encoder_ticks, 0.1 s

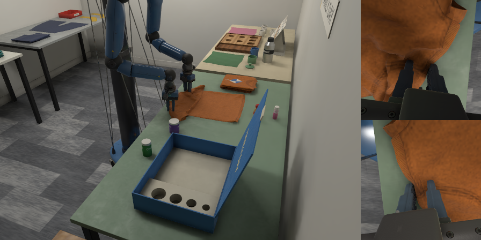R joints -23 -19 99 0 -79 -82, 284 -128 14, 1 0 -100, 96 27 1, 21. L joints -18 -18 98 0 -80 -90, 298 144 15, 1 0 -100, -95 32 -1, 25. Torso joints 801. Base. Camera 855 -1454 881, -30 78 -55, 94 35 -1
1782,1828,3174,2045,1145,1113,21,1840,1840,3168,2046,1141,1018,25,801,0,0,2048

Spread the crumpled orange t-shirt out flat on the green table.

1788,1831,3169,2051,1143,1106,11,1844,1839,3163,2050,1142,1019,15,801,0,0,2048
